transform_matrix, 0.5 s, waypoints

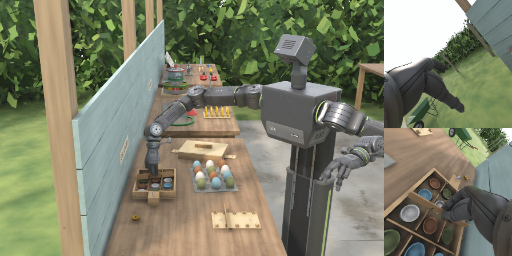R 479 -454 73, -6 -10 -99, 66 75 -11, 0, tips 12 32 105, 20 43 106, 6 46 105, -8 35 50, -18 34 45. L 420 399 321, 57 -5 -82, -82 8 -57, 81, tips 13 11 103, 20 -89 104, 5 -90 105, -8 -34 56, -18 -32 50. Base. Camera 1494 976 882, -62 -72 -32, -76 65 0
right matrix: -0.751 0.657 -0.063 0.479 0.660 0.745 -0.096 -0.454 -0.016 -0.114 -0.993 0.073; gripper: 0.000; thumb: 0.012 0.032 0.105; index: 0.020 0.043 0.106; middle: 0.006 0.046 0.105; ring: -0.008 0.035 0.050; little: -0.018 0.034 0.045
left matrix: -0.092 -0.815 0.572 0.420 -0.996 0.075 -0.053 0.399 0.000 -0.574 -0.819 0.321; gripper: 0.081; thumb: 0.013 0.011 0.103; index: 0.020 -0.089 0.104; middle: 0.005 -0.090 0.105; ring: -0.008 -0.034 0.056; little: -0.018 -0.032 0.050
base: 0.000 0.000 0.000

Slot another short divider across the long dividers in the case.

right matrix: -0.661 0.751 -0.003 0.478 0.750 0.660 -0.046 -0.455 -0.033 -0.033 -0.999 0.070; thumb: 0.014 0.038 0.104; index: 0.019 0.038 0.104; middle: 0.005 0.044 0.104; ring: -0.008 0.034 0.051
left matrix: -0.092 -0.815 0.572 0.420 -0.996 0.075 -0.053 0.400 0.000 -0.575 -0.818 0.321; thumb: 0.013 0.010 0.103; middle: 0.006 -0.090 0.105; little: -0.017 -0.032 0.051
